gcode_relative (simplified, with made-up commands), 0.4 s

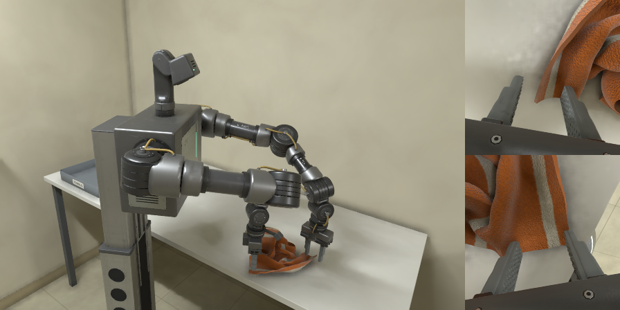R 367 13 32, 0 0 -100, 5 -100 0, 52. L 595 80 40, 0 0 -100, -83 55 0, 46. Base. Camera 389 -1014 850, -11 93 -36, 99 13 4

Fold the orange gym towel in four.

T1 G91 G1 X-0.4 Y-0.4 Z-8.8
T2 G91 G1 X0.4 Y0.1 Z-11.9 A0.0 B0.1 C0.3 S46.3
